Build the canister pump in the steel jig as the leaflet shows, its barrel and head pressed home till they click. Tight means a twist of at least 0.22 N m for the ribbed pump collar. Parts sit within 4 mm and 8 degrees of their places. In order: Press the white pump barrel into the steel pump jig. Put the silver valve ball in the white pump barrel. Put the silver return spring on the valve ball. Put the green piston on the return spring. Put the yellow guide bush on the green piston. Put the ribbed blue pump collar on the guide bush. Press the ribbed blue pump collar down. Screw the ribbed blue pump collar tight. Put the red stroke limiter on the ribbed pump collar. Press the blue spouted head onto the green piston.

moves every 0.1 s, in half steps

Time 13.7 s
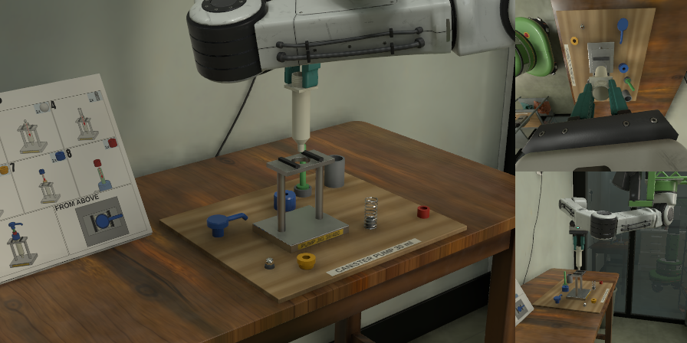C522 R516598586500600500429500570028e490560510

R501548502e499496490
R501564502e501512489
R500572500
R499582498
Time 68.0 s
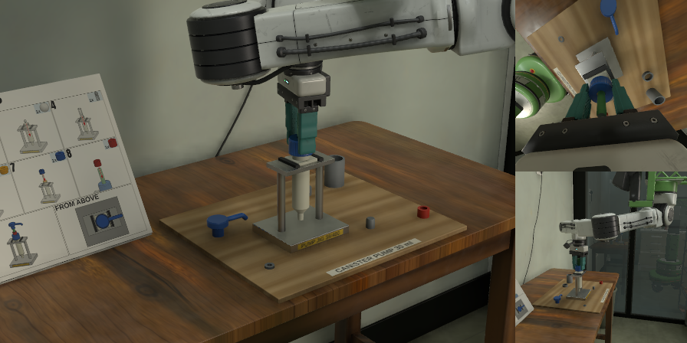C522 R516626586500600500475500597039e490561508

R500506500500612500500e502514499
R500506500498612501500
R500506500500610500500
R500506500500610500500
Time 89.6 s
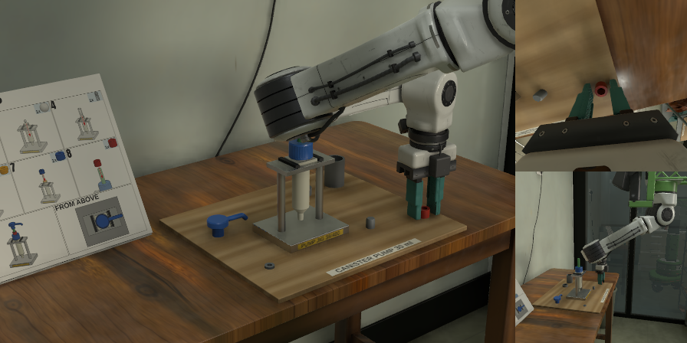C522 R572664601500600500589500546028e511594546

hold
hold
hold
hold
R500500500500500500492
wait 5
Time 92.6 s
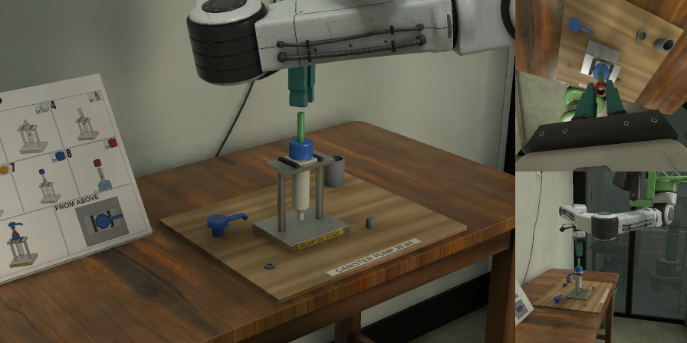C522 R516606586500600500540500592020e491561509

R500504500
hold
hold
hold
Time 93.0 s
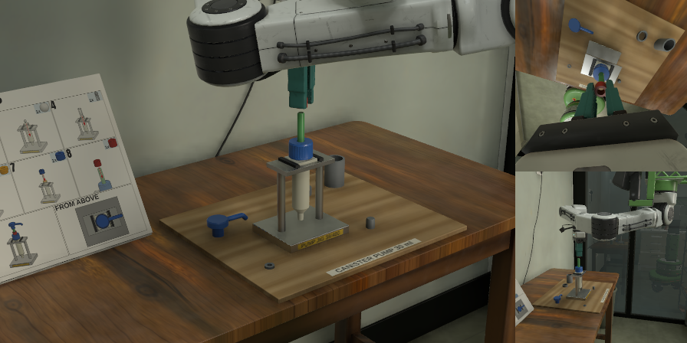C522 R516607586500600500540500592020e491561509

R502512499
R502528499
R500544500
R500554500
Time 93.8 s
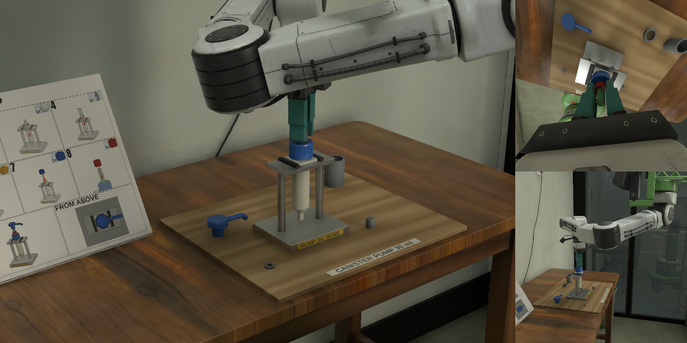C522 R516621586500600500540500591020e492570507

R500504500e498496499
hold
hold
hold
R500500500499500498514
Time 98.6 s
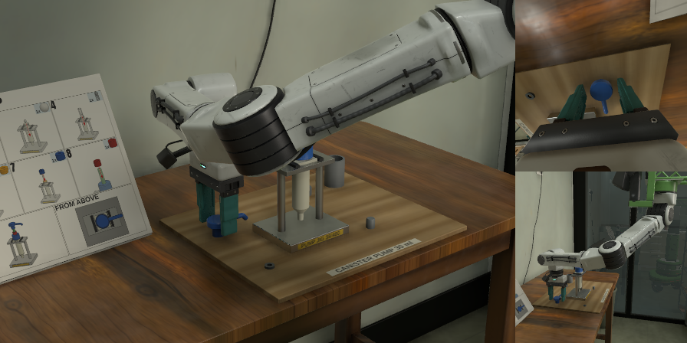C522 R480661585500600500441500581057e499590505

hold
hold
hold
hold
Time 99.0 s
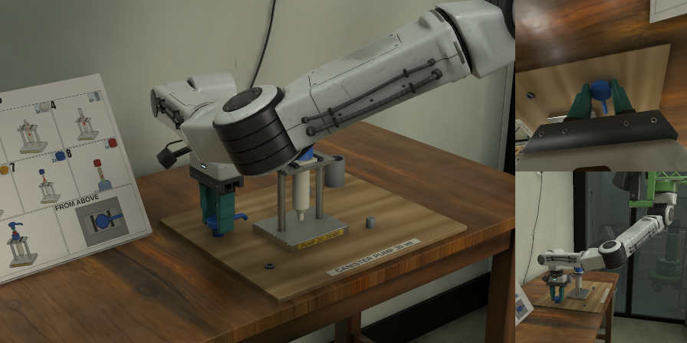C522 R480661585500600500441500581036e499590505

hold
hold
R500472500
R500444500
R502416501e481458493
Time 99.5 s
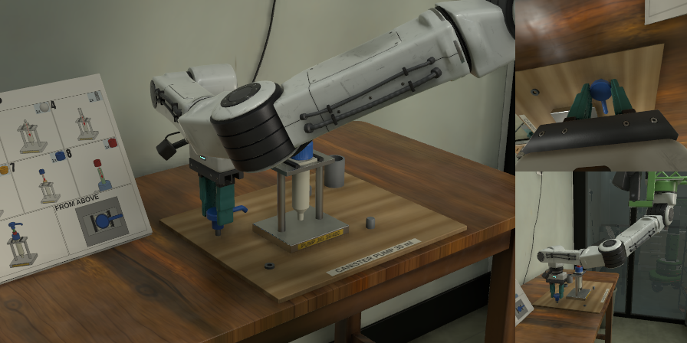C522 R480655585500600500441500581036e498587504

R506402500e479450493
R510394499e481448493
R515394500e484450494
R523396502e485452500
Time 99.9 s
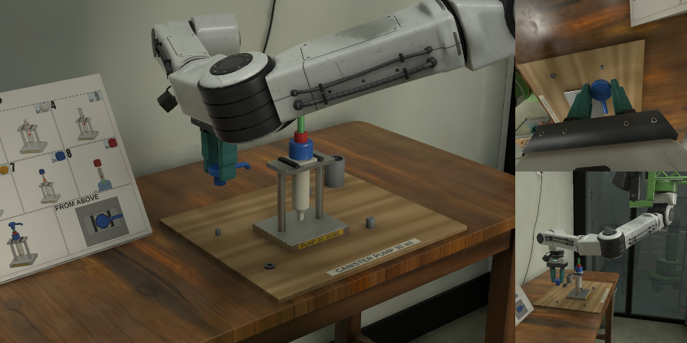C522 R482634585500600500441500581036e494577503

R532398501e487452504
R542402502
R554408501e488446503
R570422503e489440505
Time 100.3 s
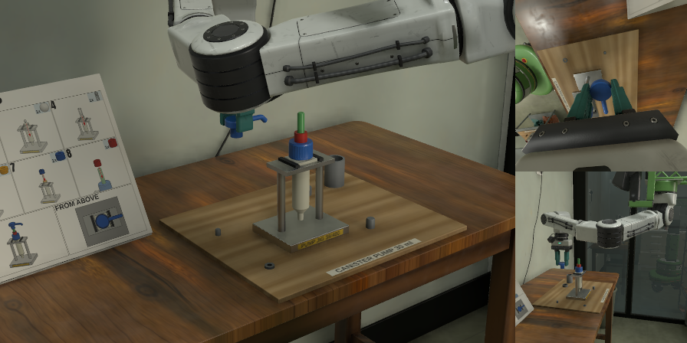C522 R491613585500600500441500581036e491566503

R582436504e492448515
R593450505e497482526
R593462505e501504531
R574484504e501506527
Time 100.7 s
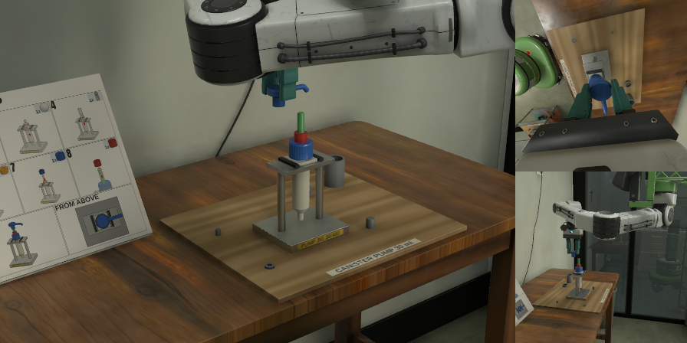C522 R509602586500600500441500581036e490561507

R551504502e500494515
R527512501e499494504
R511508501
hold
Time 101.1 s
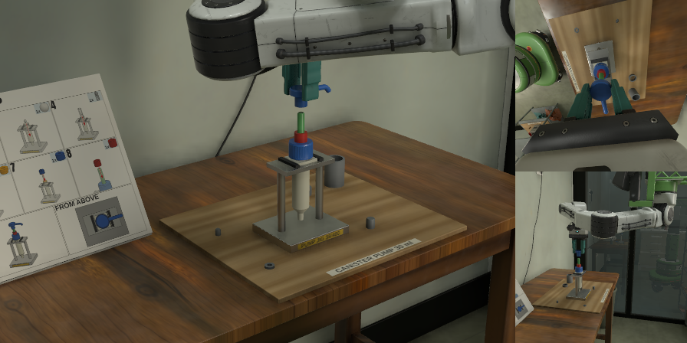C522 R516603586500600500441500581036e490560509

hold
hold
R500512500
R500524500e501502496
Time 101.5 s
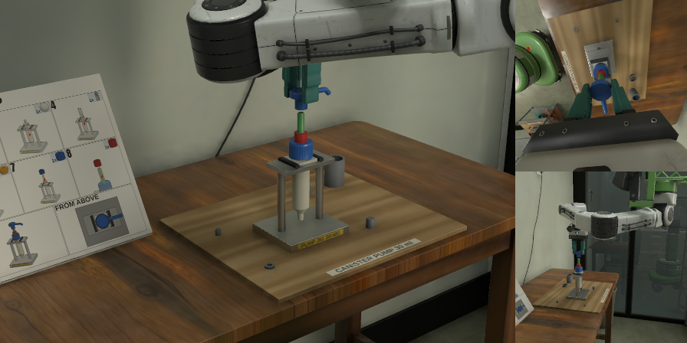C522 R516605586500600500441500581036e490561509

R500528500e500500494
R499524498e501504496
R500524500e501514496
R500524500e501516498
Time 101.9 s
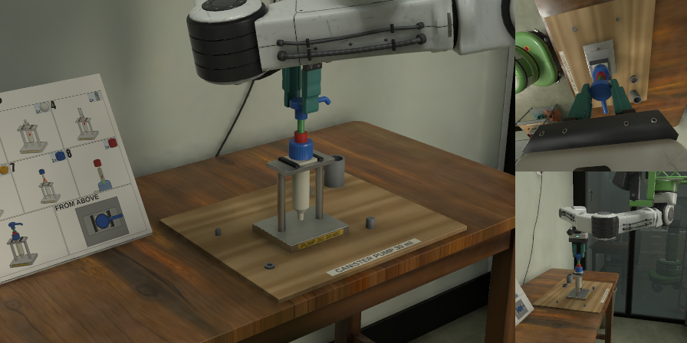C522 R516609586500600500441500581036e490561509

R500526500e501514498
R500528500
hold
R499520498
R499512498
R500506500
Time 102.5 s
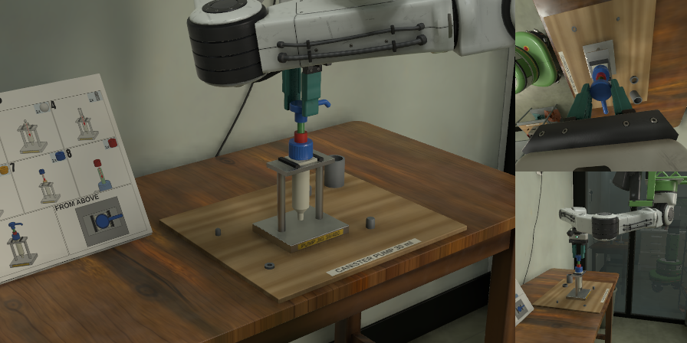C522 R516610586500600500441500581036e491562508

R500504500
hold
hold
R500494500
R500484500
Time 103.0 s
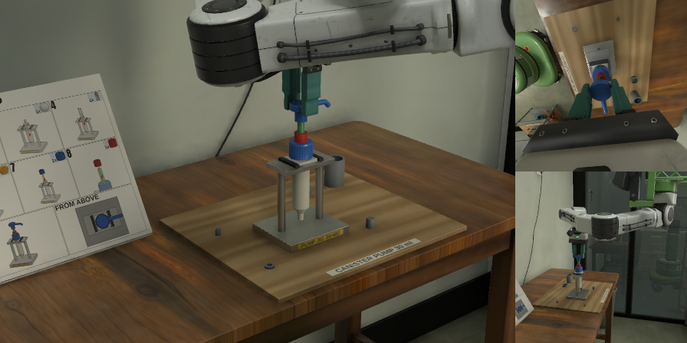C522 R516609586500600500441500581036e491561509

R500480500
R499484498
R500490500
R500496500
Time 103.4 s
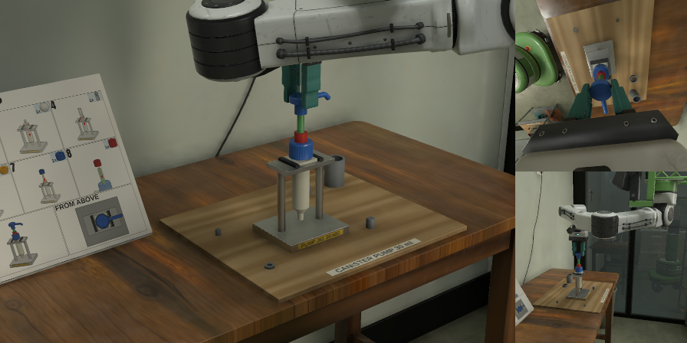C522 R516606586500600500441500581036e490560509

R500506500
R500514500
R502518499
R500518500
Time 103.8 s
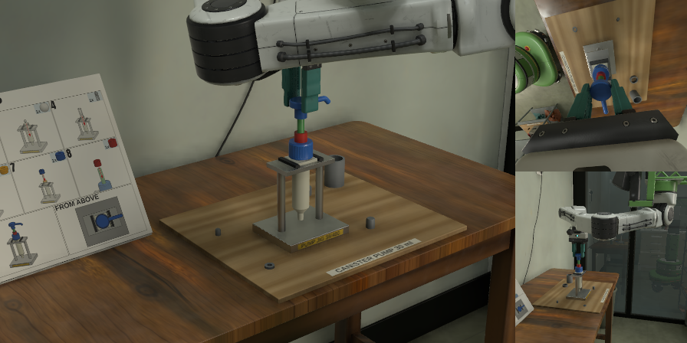C522 R516609586500600500441500581036e491561509

hold
R500504500
hold
hold
R500502500
R500500500500500500515
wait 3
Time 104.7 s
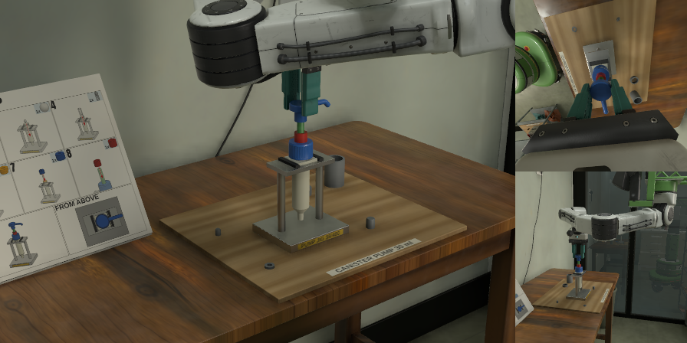C522 R516610586500600500441500581036e491562509

hold
hold
hold
hold
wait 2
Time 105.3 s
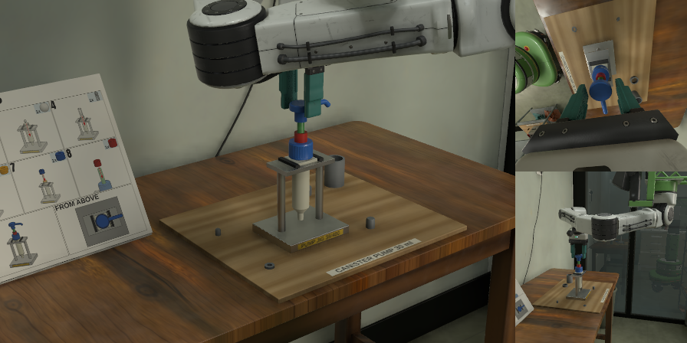C522 R516610586500600500441500581051e491562509

R502474499500500500540
R506452500500500500540
R527440513500500500540e502492535
R551442527500498500540
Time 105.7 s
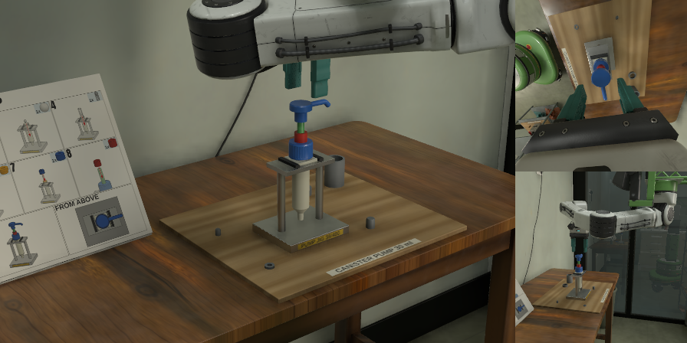C522 R520600588500600500441500581062e490560511

R573460537500500500536
R577476538
R566488535
R548494524
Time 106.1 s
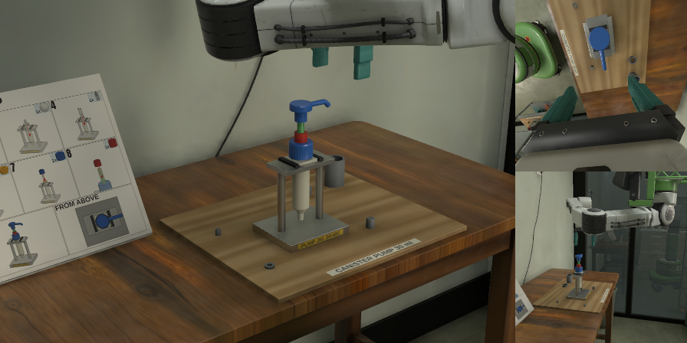C522 R534595596500600500441500581093e492558526

R527498513e505486526
R512498505e500478508
R502498501e501484502
Re499494498
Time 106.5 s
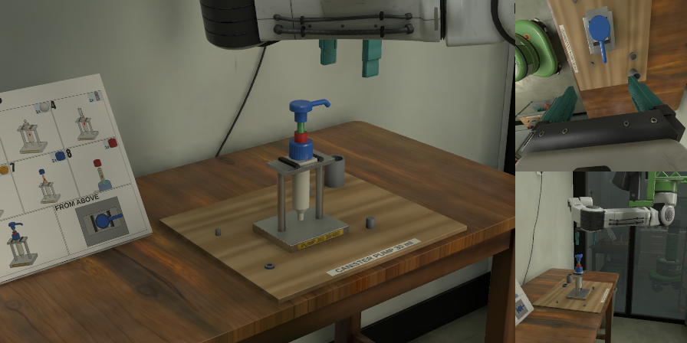C522 R537595597500600500441500581093e493555529

hold
hold
hold
hold
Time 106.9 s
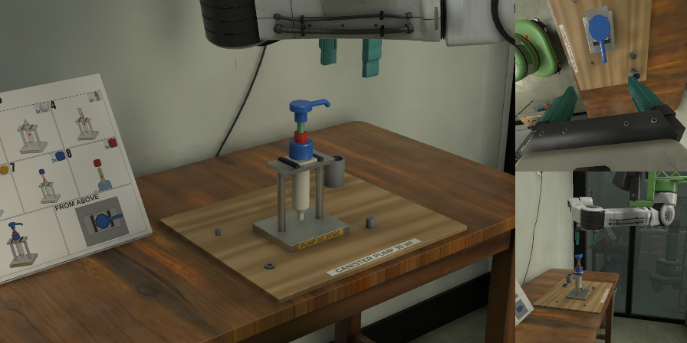C522 R537595597500600500441500581093e493555529

hold
hold
hold
hold
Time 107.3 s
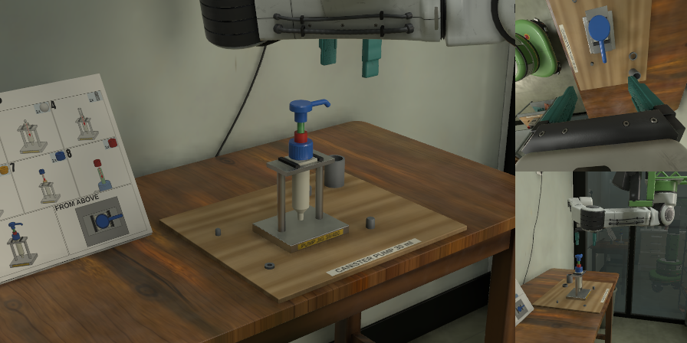C522 R537595597500600500441500581093e493555529

hold
hold
hold
hold
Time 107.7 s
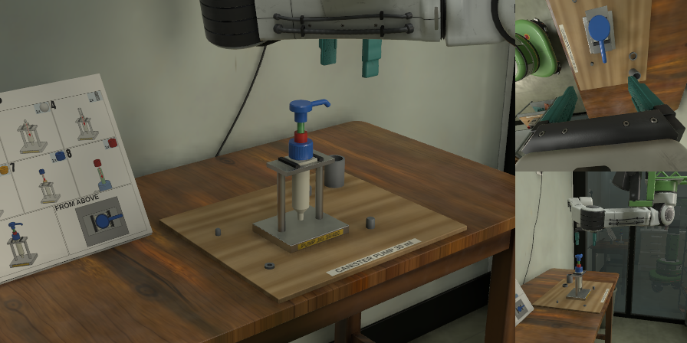C522 R537595597500600500441500581093e493555529

done
